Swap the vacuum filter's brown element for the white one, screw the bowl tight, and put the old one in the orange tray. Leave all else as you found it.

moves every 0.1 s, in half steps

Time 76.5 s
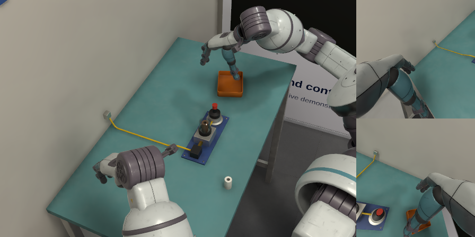C547 R522735531500600500425500566119t521487652i530630654m506630655e618747569 L449726399500600500575500434119t521513652i530370654m506370654e499737294

hold
B500500494
B500500479
B500500462
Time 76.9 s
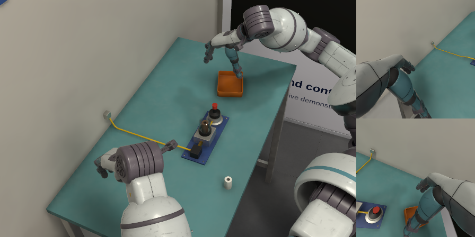C547 R527735535500600500428500569119t521487652i530630654m506630655e622747570 L449726406500600500573500431119t521514652i530370654m506370654e497738297

B500500453
B500500458
B500500474
hold
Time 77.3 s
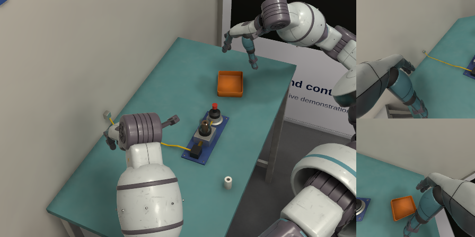C547 R542736546500600500435500576119t521487652i530630654m506630655e642747570 L451726426500600499565499424119t521514652i530370654m506370654e486737314

hold
hold
hold
hold
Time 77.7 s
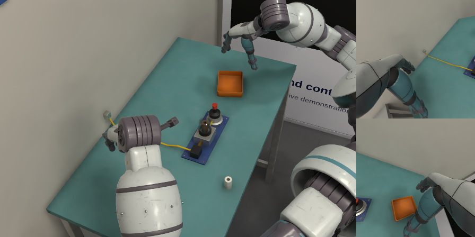C547 R541735545500600500435500576119t521487652i530630654m506630655e641747570 L450726425500600500566500424119t521514652i530370654m506370654e486737314

hold
hold
hold
R509500509t500503501i500497501m500497500e525484507 L509504511500506500500t500497501i500503501m500503500
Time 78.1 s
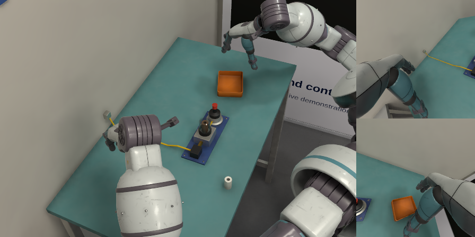C547 R541735546500600500435500576119t521487652i530629654m506630655e641747570 L450726425500600500565500424119t521513652i530370654m506370654e486737314

R522500520t500506501i500493501m500493500e554466514 L523508526500512500500t500494501i500507501m500507500
R544500537t500509501i500491501m500490500e586454517 L545514545500522500500t500491501i500509501m500510500
R558500548t500510500i500491500m500490500e608448514 L561518564500530500500t500490500i500509500m500510500
R558500550t500510500i500491500m500490500e614446510 L568522573500534500500t500490500i500509500m500510500
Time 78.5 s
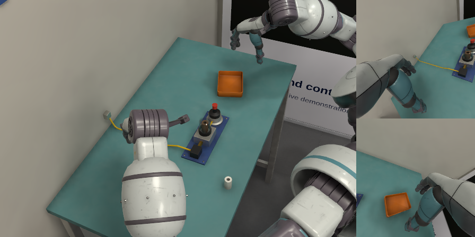C547 R551736554501600500435500576099t522498653i530617655m506618654e658738573 L460730436500600499551499414099t522502653i530383655m506382654e485730314

R549498543t500510500i500490500m500490500e599448503 L573524577502538500500t500490500i500510500m500510500
R531500527t500511500i500490500m500489500e562468499 L573526577502538498500t500489500i500510500m500511500
R515500510t500511500i500490500m500489500 L571526577502538498500t500489500i500510500m500511500
Rt500511500i500490500m500489500 L571526579502538498500t500489500i500510500m500511500
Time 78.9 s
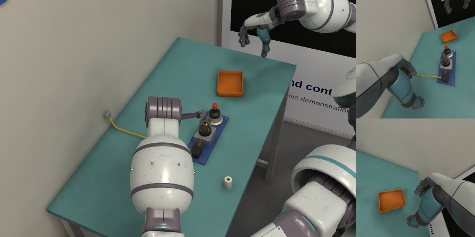C547 R556735558500600500435500576075t522510653i530606655m506606654e672730574 L474734450499600498528499404075t522490653i530394655m506394654e485705315

R500500502t500510500i500489500m500489500 L573526581504538498500t500490500i500511500m500511500
Rt500510500i500489500m500489500 L573524581504538498500t500497500i500501500m500501500
Rt500509500i500494500m500494500 L573526579504538498500t500488499i500507499m500504499
Rt500507500i500495500m500495500 L573526579504538498500t500501500i500503500m500502500
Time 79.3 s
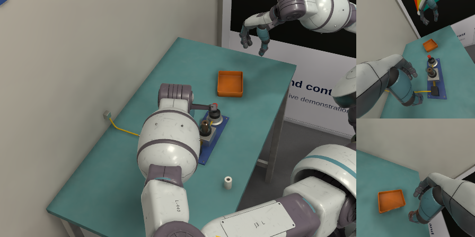C547 R556735559500600500435500576048t522524653i530593655m506593655e672730574 L491740470499600499497499400053t522477653i530405654m506403654e484680329

Rt500502500i500496500m500496500 L571526577504538498500t500499500
Rt500498500i500498500m500499500 L564526572504534498500
Rt500505499i500495499m500498499 L555524562504530498500
R500500500t500501500i500499500m500499500 L539522540502520498500
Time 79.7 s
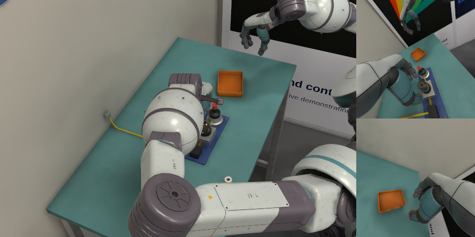C547 R556735559500600500435500576044t522525653i530589655m506590654e672730574 L503745483499600499475499403054t522479653i530405655m506404654e480670348

Rt500501500i500498500 L520518522502510498500
Rt500500501i500501500 L507510507
Rt500501500 L502506502502502500500
L500502500
